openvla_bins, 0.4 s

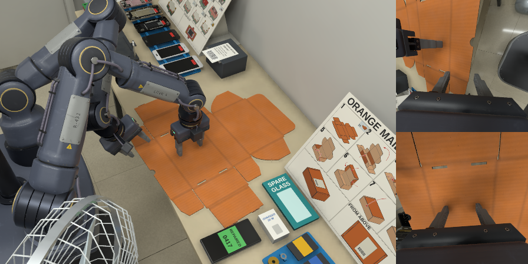R -26 47 1227, -3 65 76, 83 -40 38, 65. L -182 43 1184, 39 36 85, -74 68 5, 57. Base. Camera 977, 3 -65 -76

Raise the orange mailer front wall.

128 129 129 128 128 128 153 131 133 136 128 128 128 133 128 128 128
